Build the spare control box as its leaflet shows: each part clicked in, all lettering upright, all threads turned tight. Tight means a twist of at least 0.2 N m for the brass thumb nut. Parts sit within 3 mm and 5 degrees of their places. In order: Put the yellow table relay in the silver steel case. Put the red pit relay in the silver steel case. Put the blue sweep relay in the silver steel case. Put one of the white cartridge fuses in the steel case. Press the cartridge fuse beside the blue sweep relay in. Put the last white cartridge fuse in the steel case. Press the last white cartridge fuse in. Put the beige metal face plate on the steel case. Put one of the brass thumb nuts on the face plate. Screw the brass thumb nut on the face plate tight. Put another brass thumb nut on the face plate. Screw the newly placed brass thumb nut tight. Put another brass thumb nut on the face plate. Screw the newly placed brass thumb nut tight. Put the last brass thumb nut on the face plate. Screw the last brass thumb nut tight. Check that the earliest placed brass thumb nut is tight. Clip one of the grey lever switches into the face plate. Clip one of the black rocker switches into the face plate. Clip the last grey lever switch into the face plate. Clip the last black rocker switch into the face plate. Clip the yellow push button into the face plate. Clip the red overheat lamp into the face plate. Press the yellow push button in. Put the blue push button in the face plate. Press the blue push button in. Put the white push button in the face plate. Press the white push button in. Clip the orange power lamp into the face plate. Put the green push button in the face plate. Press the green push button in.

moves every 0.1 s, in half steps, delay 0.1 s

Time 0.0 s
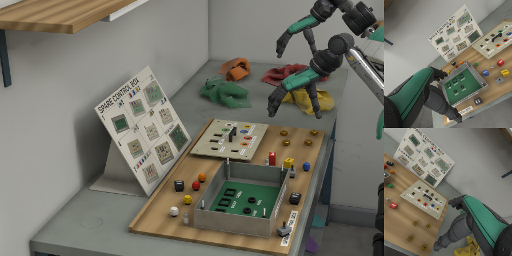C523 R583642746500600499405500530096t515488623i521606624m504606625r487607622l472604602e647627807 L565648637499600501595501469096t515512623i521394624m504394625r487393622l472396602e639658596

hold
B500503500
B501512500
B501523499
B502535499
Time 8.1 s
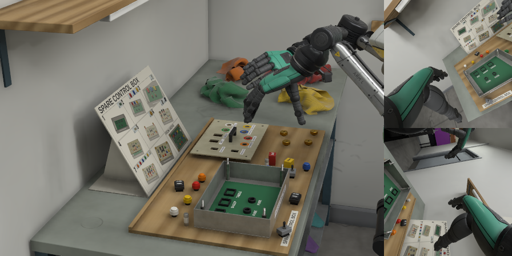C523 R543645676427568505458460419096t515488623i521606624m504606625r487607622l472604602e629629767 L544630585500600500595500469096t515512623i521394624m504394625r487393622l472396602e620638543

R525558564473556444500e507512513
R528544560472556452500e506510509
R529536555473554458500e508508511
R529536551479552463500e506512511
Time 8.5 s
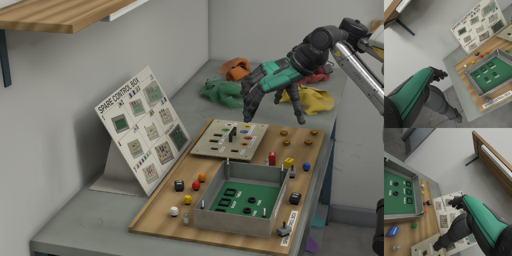C523 R550659689462592509417471452096t515488623i521606624m504606625r487607622l472604602e630632770 L544631586500600500595500469096t515512623i521394624m504394625r487393622l472396602e620638543

R528526548482548469500e505508507
R529526541484544473500e505508507
R525520534487540478500e503506505
R524516530490534482500
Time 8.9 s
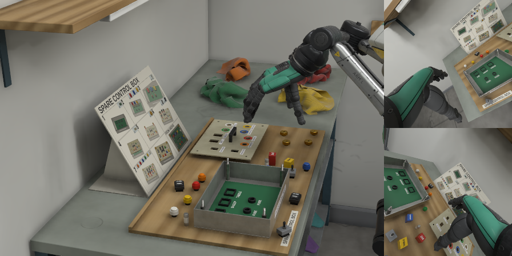C523 R558665699487599504402487487096t515488623i521606624m504606625r487607622l472604602e632635772 L544631586500600500595500469096t515512623i521394624m504394625r487393622l472396602e620638543

R521512524493528485500
R516508519496524489500
R513506516498518490500 L500500500
R510504510498512492500
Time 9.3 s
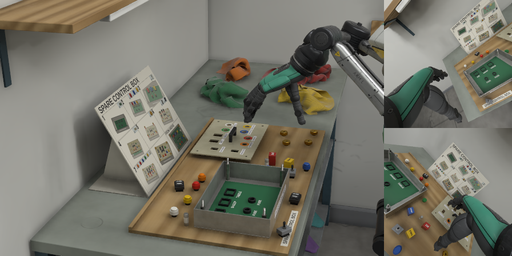C523 R562668704497600501400497508096t515488623i521606624m504606625r487607622l472604602e633636773 L544631586500600500595500469096t515512623i521394624m504394625r487393622l472396602e620638543

R505502505
hold
R500498500500500500500
R500498500
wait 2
Lr500503501
Li501500500m501500500r500525500l501510505
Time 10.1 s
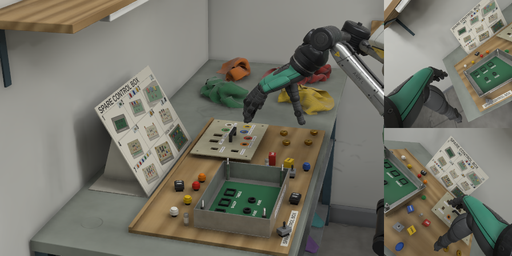C523 R564669705500600500401500512096t515488623i521606624m504606625r487607622l472604602e633636773 L544631586500600500595500469096t515512623i521394624m504394625r487393622l472396602e620638543

Li502500500m502500500r501555484l504540505
Li502500500r502558458l507562483
Lr502536446l506551456
Lr501512463l503523457
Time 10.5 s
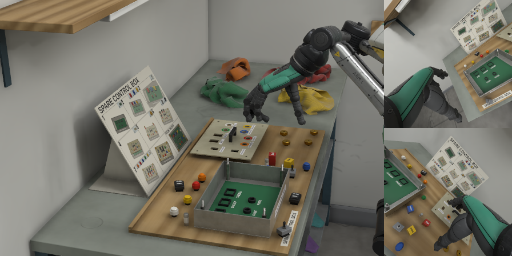C523 R564669705500600500401500512096t515488623i521606624m504606625r487607622l472604602e633636773 L544631586500600500595500469096t515512623i523395624m506394625r488449604l476439606e620638543

Lr501501486l500502475
Lr500500497l500499494
Ll501500498
Rr500498500 Lr500500499l501500498
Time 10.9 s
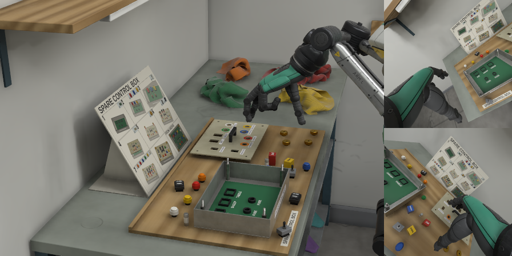C523 R564669705500600500401500512096t515488623i521606624m504606625r487607622l472604602e633636773 L544631586500600500595500469096t515512623i523394624m506394625r490460567l479462562e620638543

Ri501500500m501500500r500475500l501490505
Ri502500500m502500500r501445484l504460505
Ri502500500r502442458l507438483 Ll500499499
Rr502464447l506449456
Rr501489464l503477457
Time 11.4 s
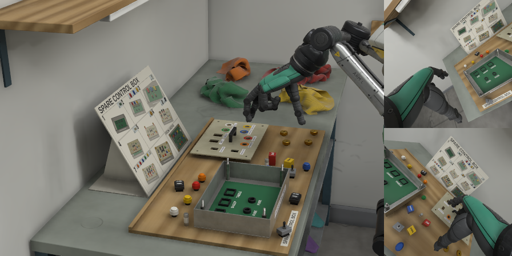C523 R564669705500600500401500512096t515488623i523605624m506606625r488551604l476561606e633636773 L544631586500600500595500469096t515512623i523394624m506394625r490460566l479461560e620638543

Rr501499486l500498475
Rr501500496l500501494
R500500500500498500500t500503501i500494501m500497500l500501496
R502504498500490502500t500509501i500488501m500491500r500500499
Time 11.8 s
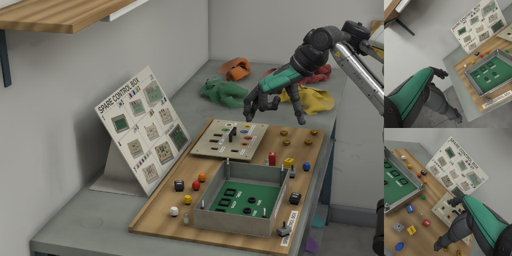C523 R564669705500600500401500512096t515488623i523606624m506606625r490540567l478538562e633636773 L544631586500600500595500469096t515512623i523394624m506394625r490460566l479461560e620638543

R503508495500478502500t500512501i501486501m500488500
R507516495499458504500t500512500i501488500m500488500
R508524490497440507500t500511500i500489500m500488500
R508528490497428507500t500512500i500489500m500488500
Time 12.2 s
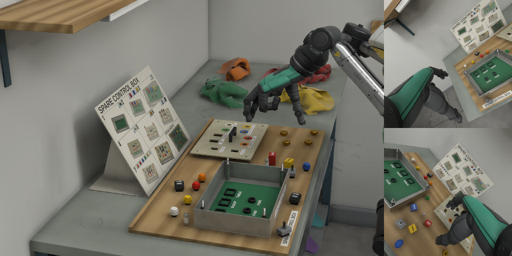C523 R564670704498600500400498494077t515500624i524590626m506594625r490540566l478539560e636639776 L544631585500600500595500469096t515512623i523394624m506394625r490460566l479461560e620638543

R508530488497422507500t500514500i500489500m500488500
R508532488493420507500t500512500i500488500m500488500
R508532488491420508500t500510500i500495500m500488500
R508532488491420506500t500508500i500494500m500495500
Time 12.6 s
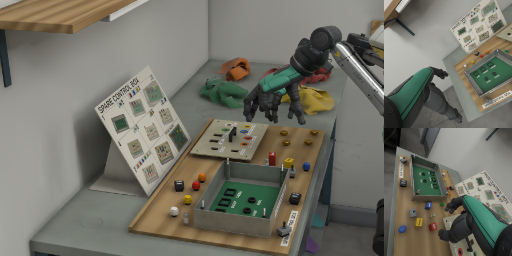C523 R566677701494600496419493441047t515516624i524576626m506579625r490540566l478539560e641649781 L544631586500600500595500469096t515512623i523394624m506394625r490460566l479461560e620638543

R506532489493420505500t500502500i500497500m501495500
R506532487493420504500t500503500e470538482
R506532487490420502500t500502499i500497499m500497499r500500499e458534472
R506532487490420502500t500508499i499496499m500496499r500500497l501500498
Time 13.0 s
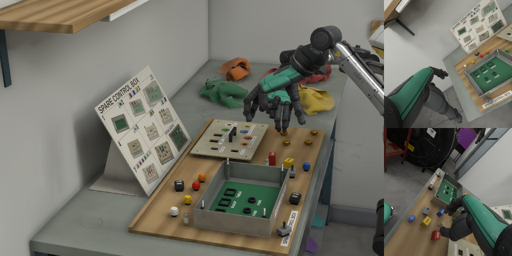C523 R567684698496599487467486407034t515522624i524570626m507571625r490540566l478539560e637659779 L544631586500600500595500469096t515512623i523394624m506394625r490460566l479461560e620638543

R506532487490420502500t500501500i500501500m499500500r500499500l501500500
R506532487492420500500m500501501r500500501
R504534487493420497500l500500501
R503534485493422495500e433508421
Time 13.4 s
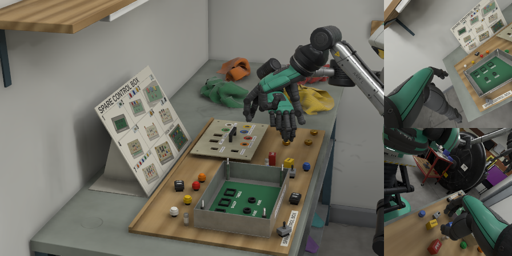C523 R568691695505598479525478406029t515525624i524570625m506569625r490540566l479539559e625666769 L544631586500600500595500469096t515512623i523394624m506394625r490460566l479461560e620638543

R505534485493424495500e439502418
R504530487495432497500e450500422
R504528489497446496500e462500432
R503522493500464498500e477496454
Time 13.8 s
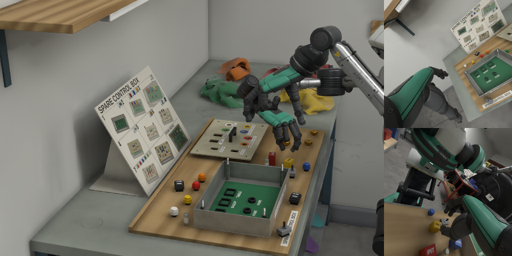C523 R570698692520596480570472435031t515524624i524570625m506570626r490540566l479539560e612668753 L544631585500600500595500469096t515512623i523394624m506394625r490460566l479461560e620638543

R504516497502480498500e487494474
R502508500502492500500
R500502500
hold
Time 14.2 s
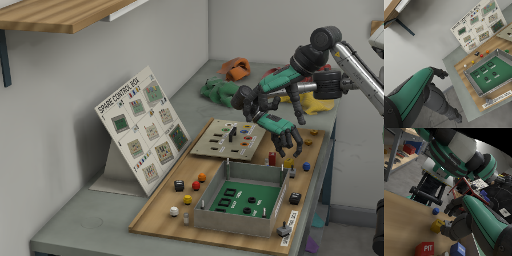C523 R570702691525595484580470449031t515524624i524570625m506570626r490540566l479539560e608668746 L544631585500600500595500469096t515512623i523394624m506394625r490460566l479461560e620638543

hold
R500508502500498500500
R501520504e500498502
R501526504e501494504
R500524502e503500504
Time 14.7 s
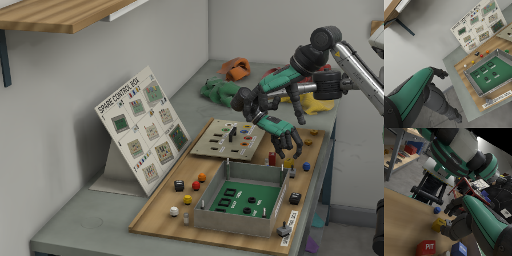C523 R570704691525596485581471449031t515524624i524570625m506570626r490540566l479539560e608667746 L544631585500600500595500469096t515512623i523394624m506394625r490460566l479461560e620638543

R500520500e502506500
R502516500e502506500
hold
R500502502
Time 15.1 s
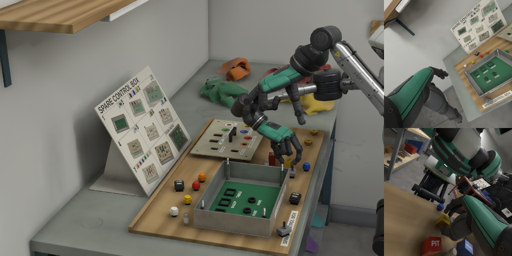C523 R570709691525596485581470449031t515524624i524570625m506570626r490540566l479539560e608668746 L544631586500600500595500469096t515512623i523394624m506394625r490460566l479461560e620638543

hold
hold
Rt500503500i500497500m500497500
Rt500505500i500495500m500494500
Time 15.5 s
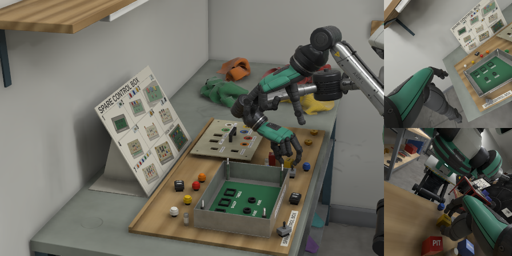C523 R570709692525596485581471449031t515524624i524570625m506570626r490540566l479539560e609668746 L544631586500600500595500469096t515512623i523394624m506394625r490460566l479461560e620638543

Ri500495500
Rt500504500i500495500m500494500
Rt500504500i500495500m500494500
Rt500499500i500495500m500499499
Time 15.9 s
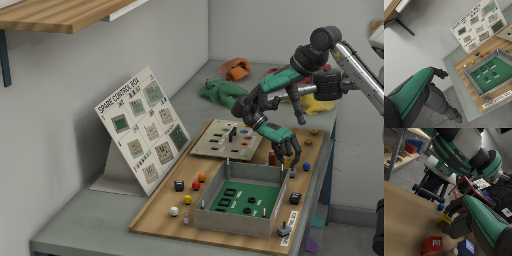C523 R570709692525596485581471449021t515528625i524565626m506564626r490540566l479539560e609668746 L544631586500600500595500469096t515512623i523394624m506394625r490460566l479461560e620638543

Rt500504499i500499499m500498498
Rt501509498i499498499m500496498r500500498l500500498
R500498500t501514496i499497498m500495498r500500497l501500497
R500486500t501512497i499496499r500500497
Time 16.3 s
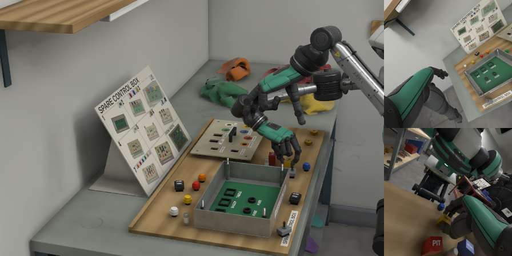C523 R570709692525596485581471449019t515529624i524563625m507563625r490540565l479539558e609668746 L544631586500600500595500469096t515512623i523394624m506394625r490460566l479461560e620638543

R500470498500504500500i499494499m499494498r500500497l501501497
R490452492500518500500r500500497
R480440483500536500500r500500497l500500498
R472444473500554502500t500512497r500500497l500500498e512480532
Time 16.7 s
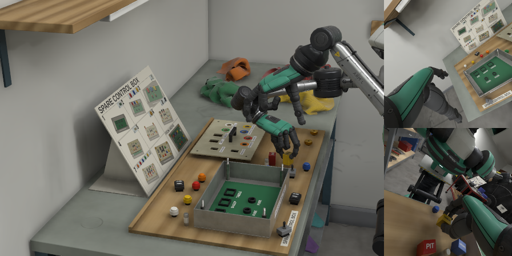C523 R569701690523596482576471442018t516529624i523563626m506562625r490540561l479540555e609666747 L544631585500600500595500469096t515512623i523394624m506394625r490460566l479461560e620638543

R465458468500568502500e521484543
R460470465498576500500r500501497l500501498e525492546
R460476465498578500500e530494549
R460482463498578500500e530494547
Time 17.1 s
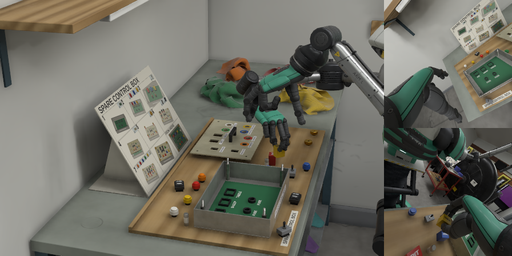C523 R560693683512596474538471412018t515529624i523563626m506562625r491541558l479540553e613663755 L544631586500600500595500469096t515512623i523394624m506394625r490460566l479461560e620638543

R460486463498578502500i500495498r499501499l500501499e529490541
R462490463498578502500e525480536
R462490463498578502500e520464527
R462496463500576502500r500501499e511444512
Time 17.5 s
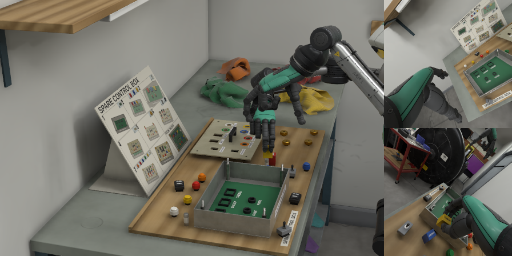C523 R551690675496596472483471406018t515529624i524563625m506562625r490542557l478541551e618660763 L544631586500600500595500469096t515512623i523394624m506394625r490460566l479461560e620638543

R462494463500574502500e503412495
R469496465500564502500e498398478
R474500472500554502500
R475502474500548502500e490436461
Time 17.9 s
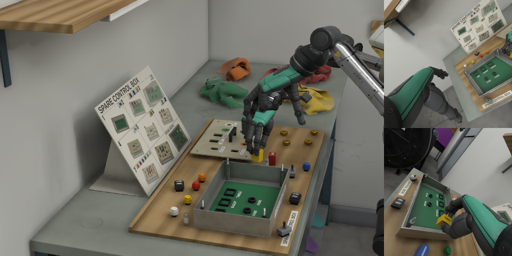C523 R543689668483596478440472425018t515529624i524563625m506562625r490542556l478541551e619643762 L544631585500600500595500469096t515512623i523394624m506394625r490460566l479461560e620638543

R474504471500554502500e477480458
R467504466500564502500e465504446
R460504463501572504500e457508425
R457506460501576504500e454504401
